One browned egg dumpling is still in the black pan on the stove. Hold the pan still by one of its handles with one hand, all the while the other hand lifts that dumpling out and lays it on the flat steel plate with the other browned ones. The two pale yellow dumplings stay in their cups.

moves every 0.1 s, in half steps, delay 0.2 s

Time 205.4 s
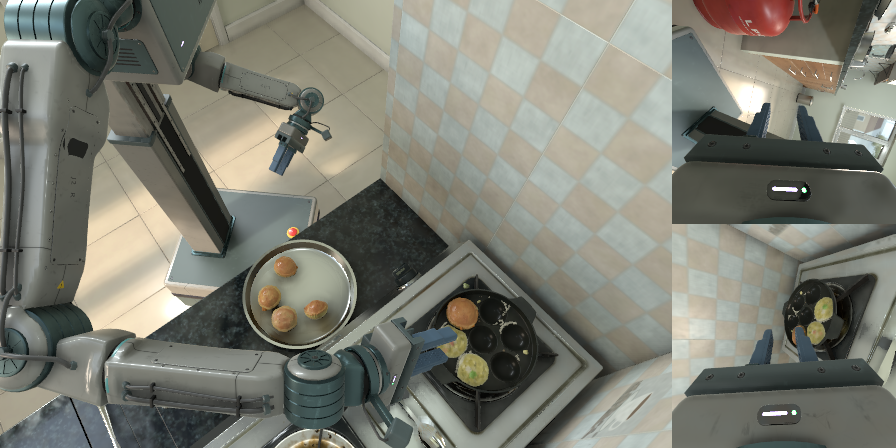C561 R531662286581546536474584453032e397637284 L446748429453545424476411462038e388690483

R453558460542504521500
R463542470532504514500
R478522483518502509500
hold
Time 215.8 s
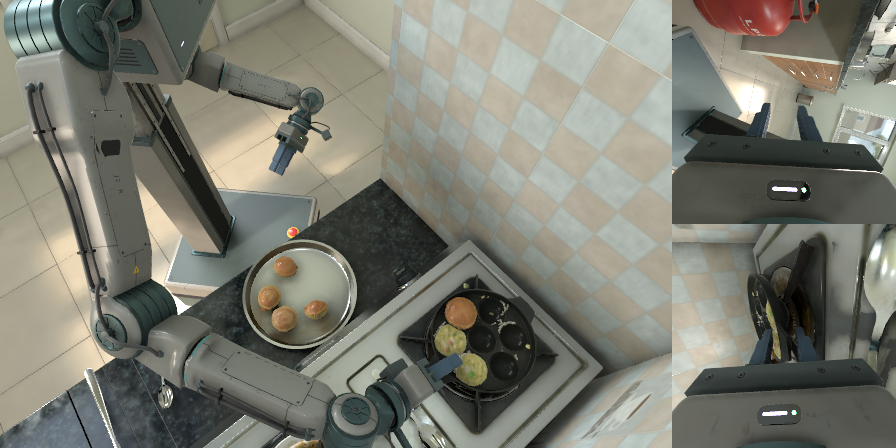C561 R539689286576545546461589476032e415659299 L445748429453545424476411462038e388690483

R497498500
hold
hold
R498496503
hold
R498496503500502500468
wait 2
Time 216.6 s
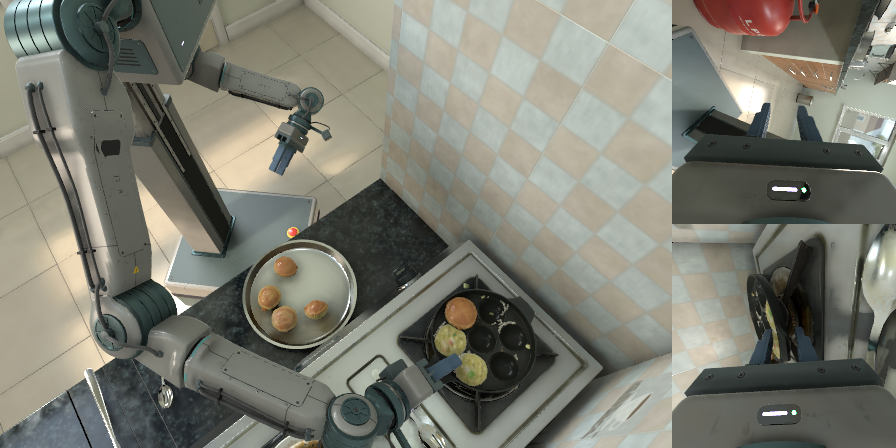C561 R538689286576545546461589477032e414659299 L445748429453545424476411462038e388690483

hold
hold
R499498502499500502500
R499496502499500502500
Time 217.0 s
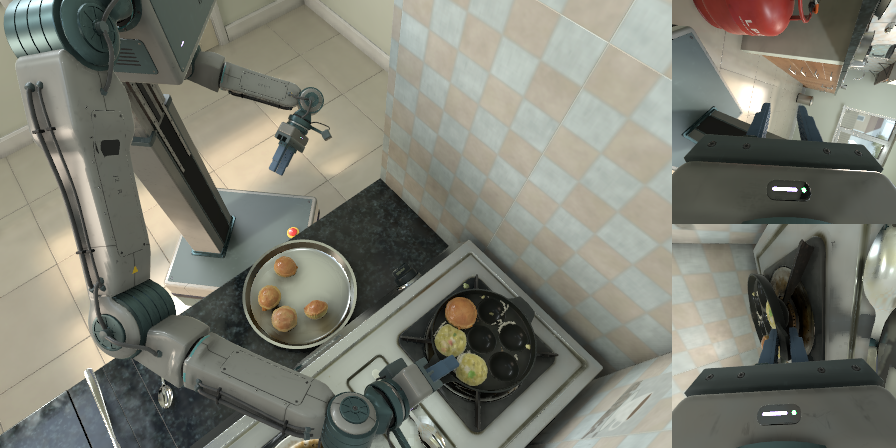C561 R538688286577545546462590477015e414659299 L445748429453545424476411462038e388690483

R499488502504500495500
R499478502508500489500
R499472502513500482500
R499466502514502478500
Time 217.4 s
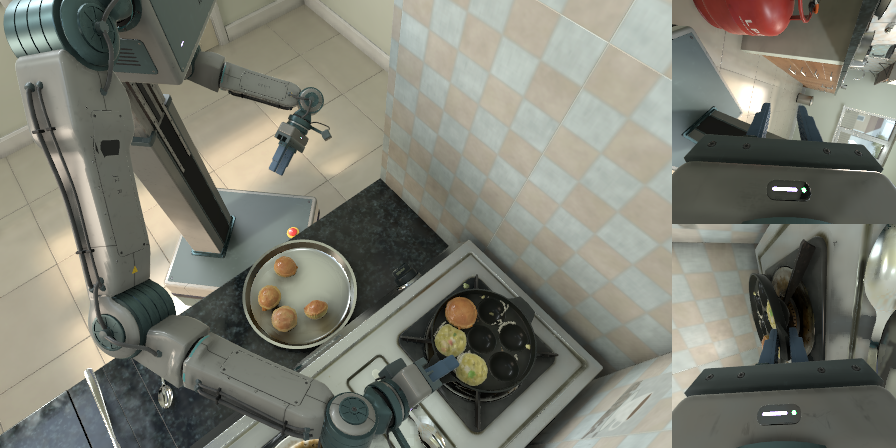C561 R539688286578542547465591478014e414660299 L445748429453545424476411462038e388690483

R498462503516502475500
R495464504516502475500
R492464504516500475500
R490462507516500472500
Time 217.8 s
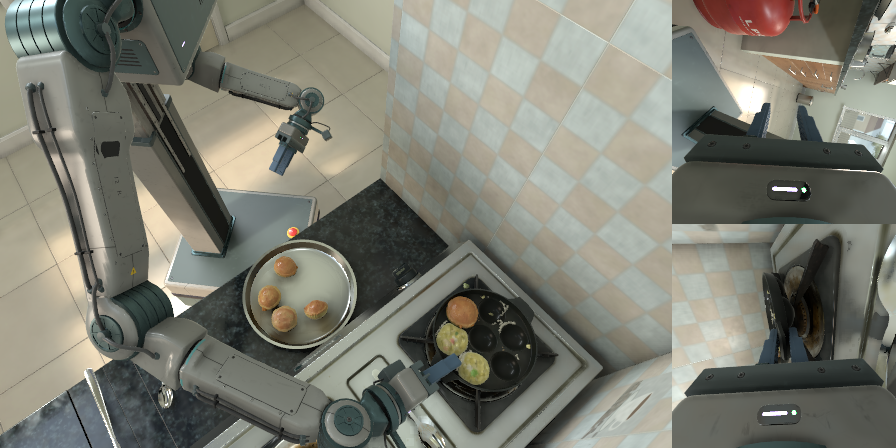C561 R539684286582530549475596484015e412660299 L446748429453545424476411462038e388690483

R484462511517500470500
R479462515517500470500
R475454517519498472500
R474452518516498475500 L498498503500500500500
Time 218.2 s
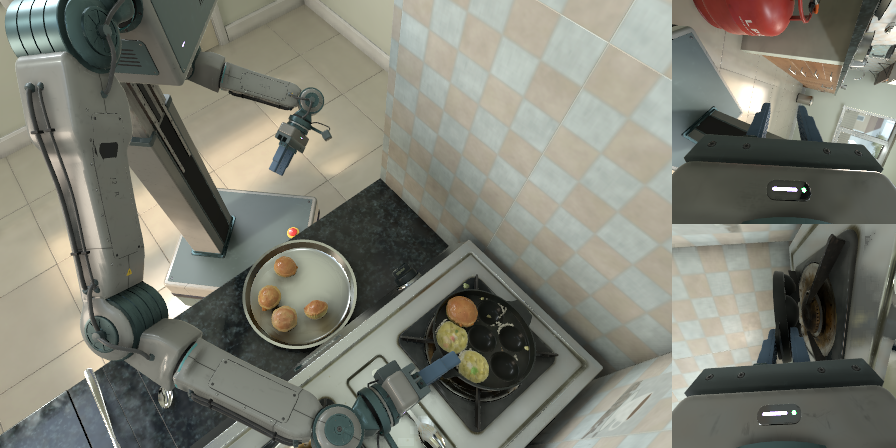C561 R537680287585514550488599492018e409660299 L446748429453545424476411462038e388690483

R479462515513500480500
hold
hold
hold
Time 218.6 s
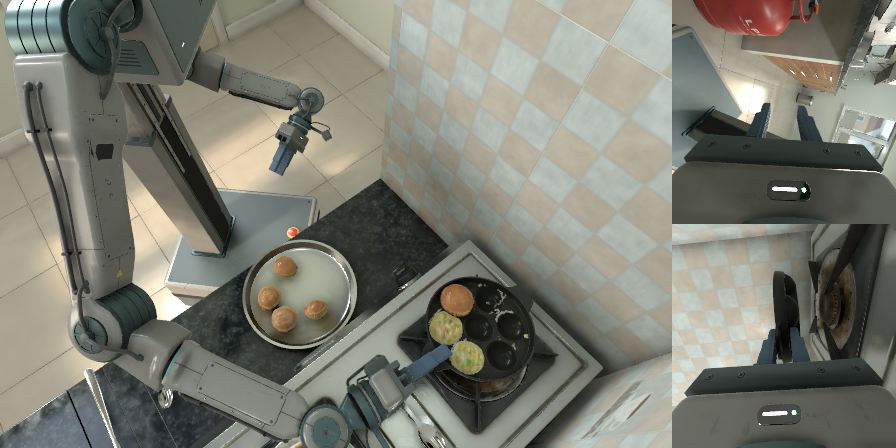C561 R534674289586501551499600499018e405660299 L446748429453545424476411461038e388690483

hold
R491486516505498494500
R484482528506496495500
R477480541509496494500
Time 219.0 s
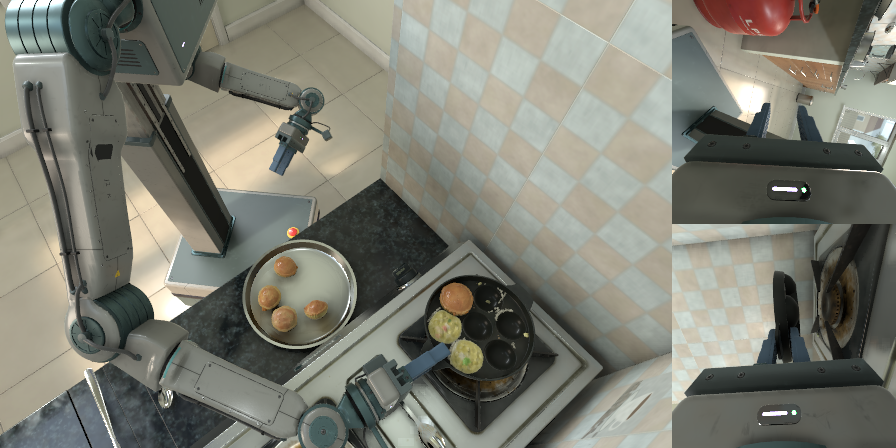C561 R534674289586501551500600500018e405660299 L446749429453545424477411461038e388690483

R474480545509494494500
R469478555508494493500
R464478565508492493500
R456476582508492493500
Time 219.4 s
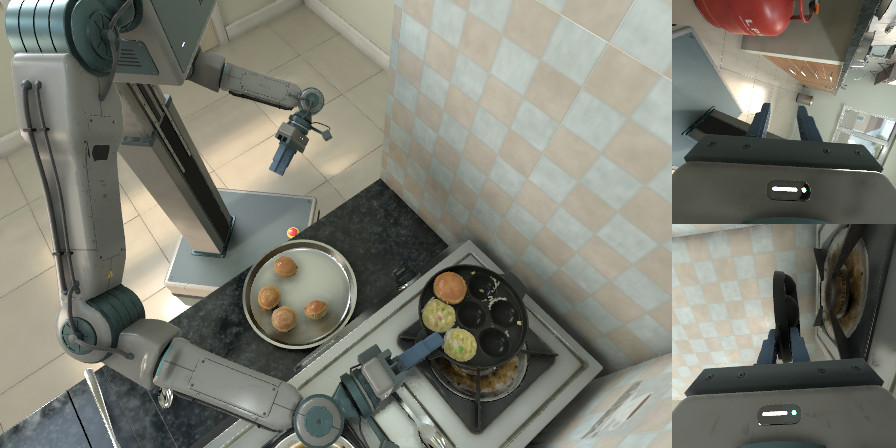C561 R531673295585499553500600502018e400659298 L446748429453545424477411461038e388690483

R447476595506490492500
R437476605506490492500
R432480612506490492500
R428486614507490490500
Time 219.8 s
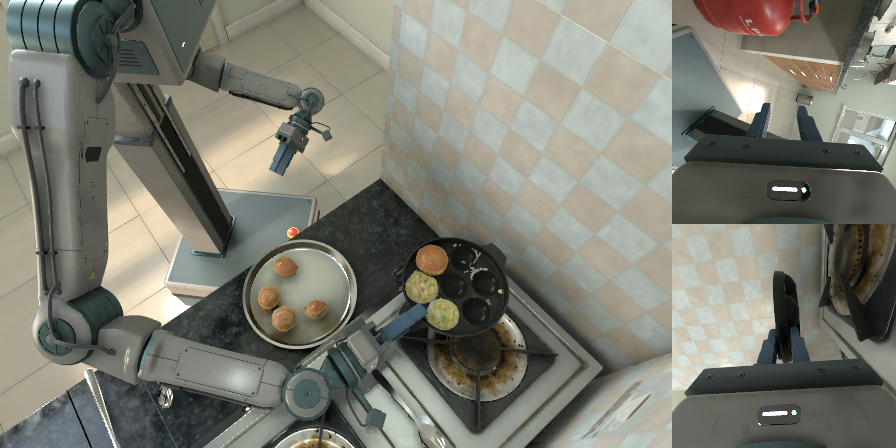C561 R524671308582497557501600504018e390656297 L446749429453545424477411461038e388690483

R425492611
R422500609506494492500
R420506608506494492500
R417510605
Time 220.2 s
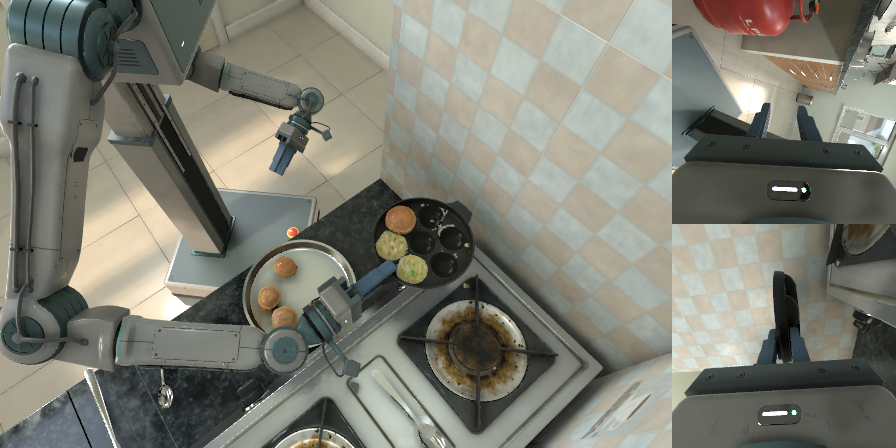C561 R512670327580495560503600505018e378653297 L446749429453545424477411461038e388691483

R417514602
R414520598506500492500
R414524596
R410528590506502492500
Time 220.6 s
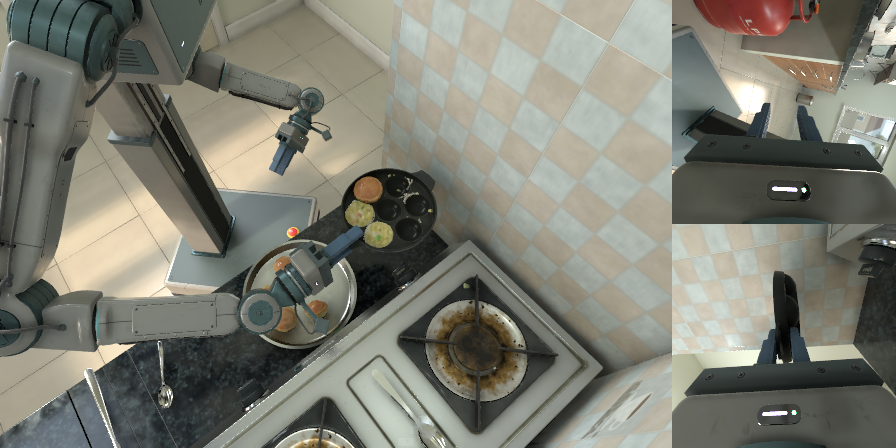C561 R499673344578494562503600506018e367654302 L446748429453545424477411461038e388691483

R411532586508502493500
R409538582508504493500
R409540579506504492500
R405546574506506492500
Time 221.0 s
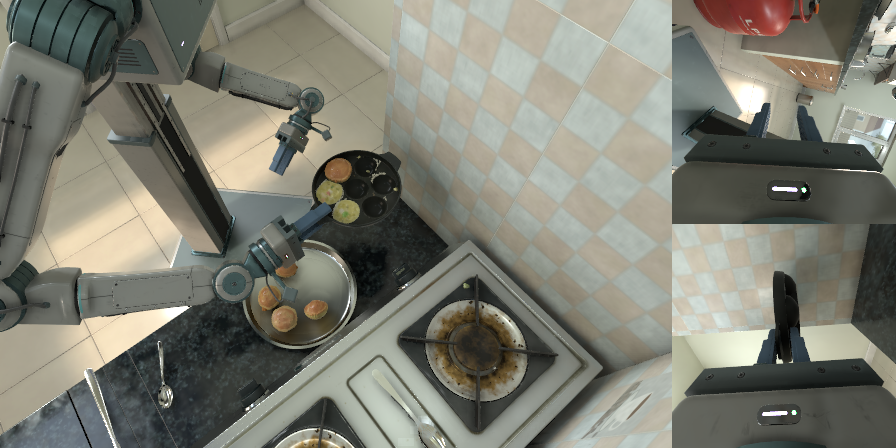C561 R484680359579492561504600507018e353658315 L446748429453545424476411461038e388691483

R403548570506506492500
R404554563505506494500
R403558557505506494500
R401562549505506494500
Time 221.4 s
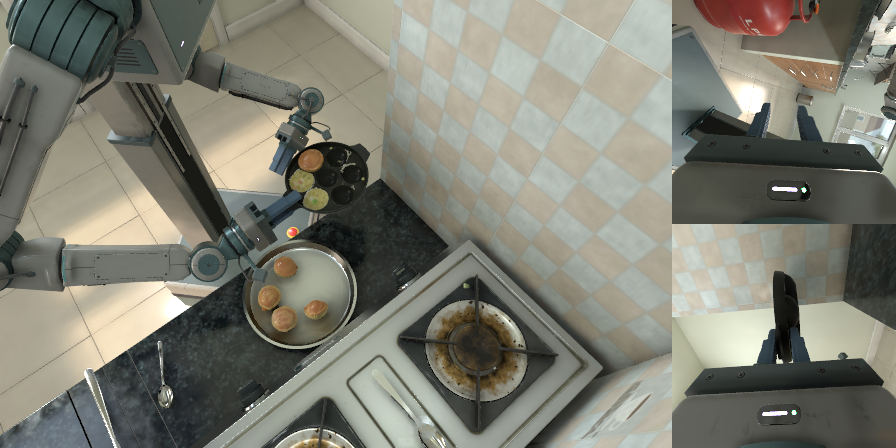C561 R469689371581490558506599508018e339660333 L446748429453545424476411461038e388691483

R401568539
R401574529
R406582520
R410588510504496495500 L499498502
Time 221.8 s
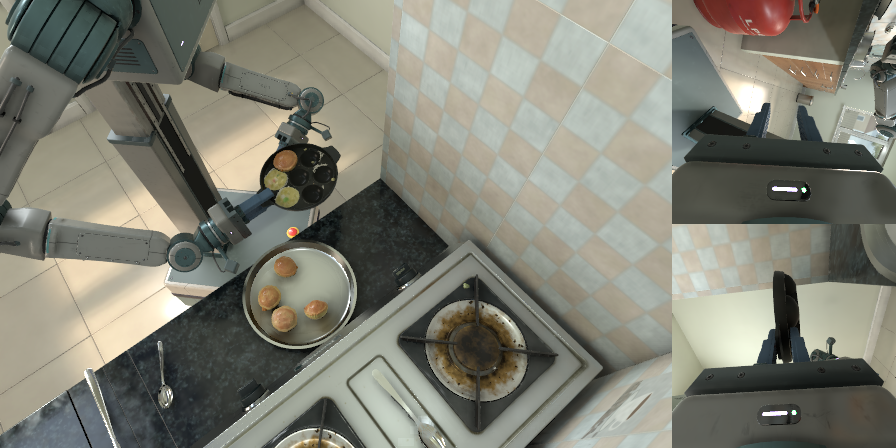C561 R452701379582490556507599508018e329659349 L445748429453545424476411461038e388690483

R418594504504492495500
R426600500504486495500
R432606497504482495500
R438612499504478495500
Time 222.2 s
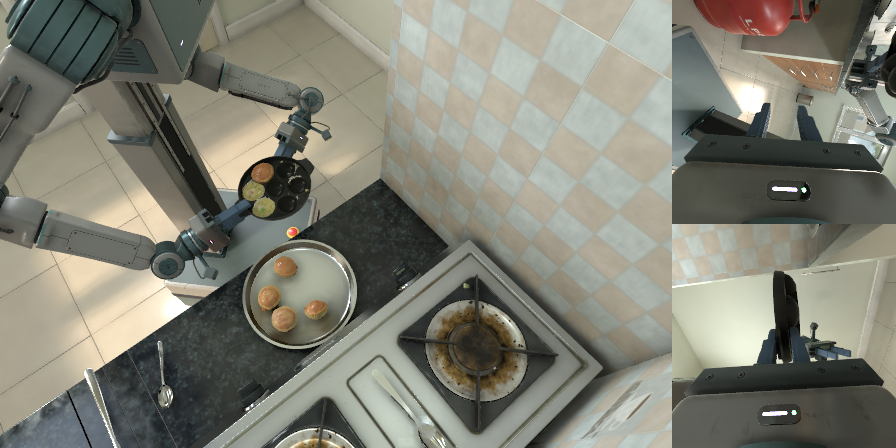C561 R437717380581490558507599508018e328660354 L445748429453545424476411461038e388690483

R444614501502476497500
R451612506504474498500
R454608508504474498500
R462598511504476498500
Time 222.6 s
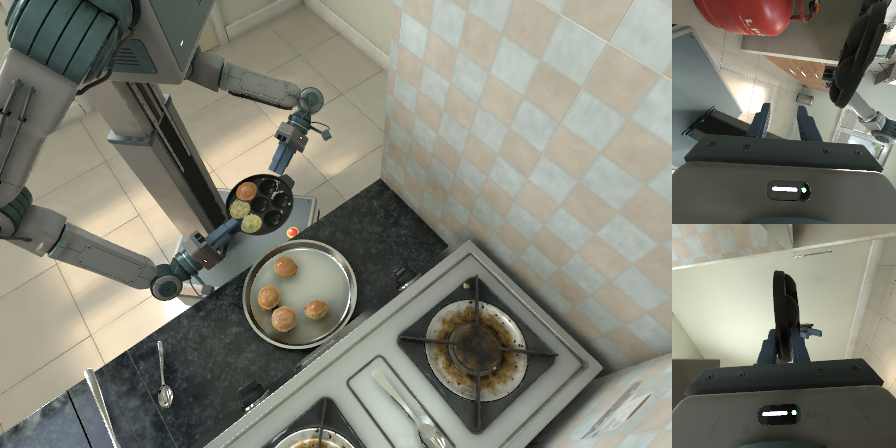C561 R426736380572490568506599508018e337669355 L445748429453545424476411461038e388690483

R466586512504478498500
R473570513504482498500
R478556513504484498500
R482544511505488496500
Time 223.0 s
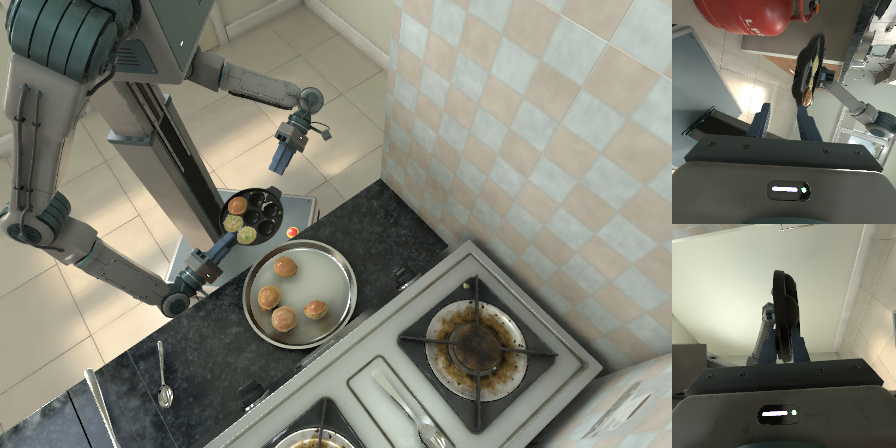C561 R420754381562492578503600508018e350679356 L445748429453545424476411461038e388690483

R486534509505490496500
R491520506
hold
hold
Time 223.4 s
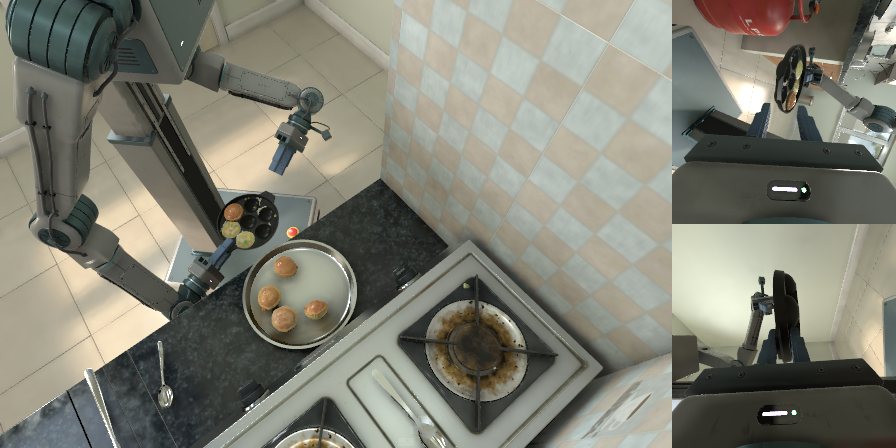C561 R417763382556492582503600508018e358684357 L445748429453545424476411461038e388690483

hold
hold
hold
hold
R503490502
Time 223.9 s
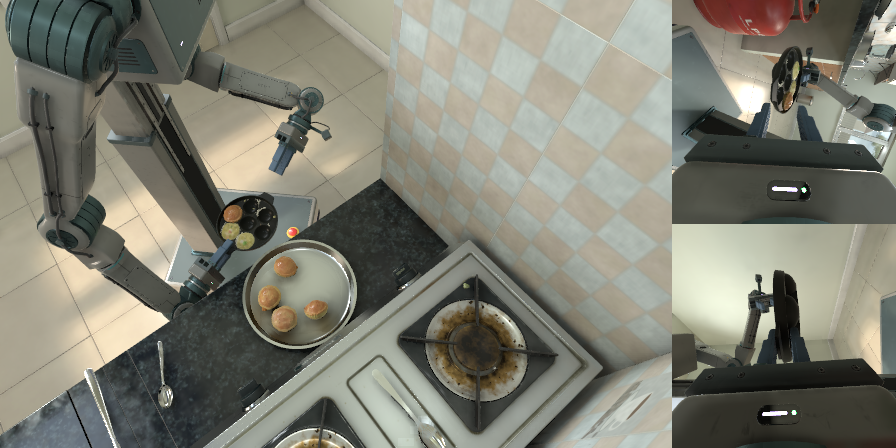C561 R417764382556492583502600507018e359684357 L445748429453545424476411461038e388690483

hold
hold
hold
L496514495487500508500
L494530485474502515500
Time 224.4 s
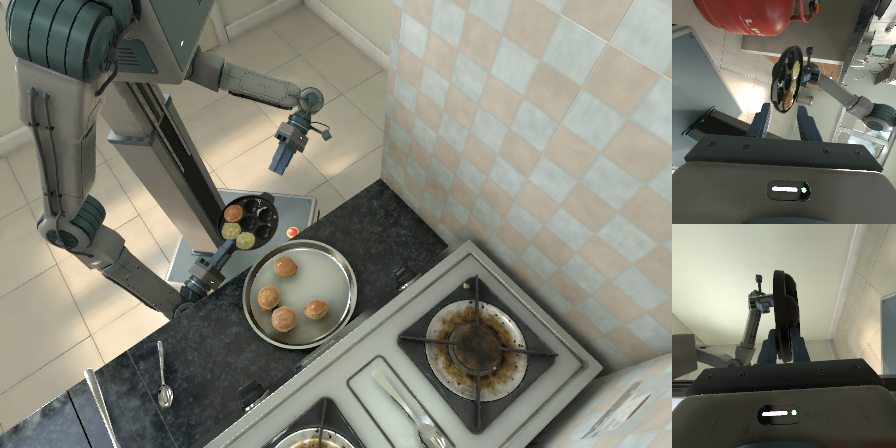C561 R417764382556492583503600507018e359684357 L445748429453545424476411461038e388690483

L492544481463502523500
R500492503507500498500 L493546480461502523500
L491546478461500523500
L487544473463500523500
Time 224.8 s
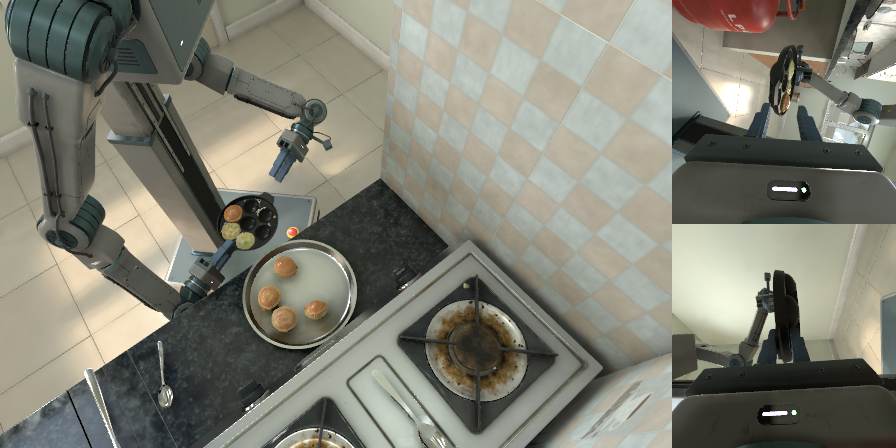C561 R417764382556492583502600508018e359684357 L444755426448526419487403478038e397693485

L479532462474500515500
L468520449486500509500
R499492502508500496500 L465508447
L469504455
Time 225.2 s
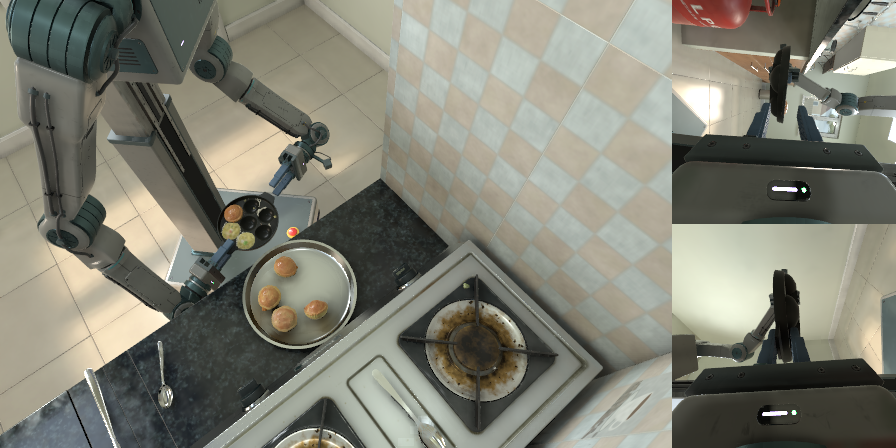C561 R417764382556492583502600508018e359684357 L441761420446505416497400496038e408695482

L475502464
L480502473
L486500482
hold
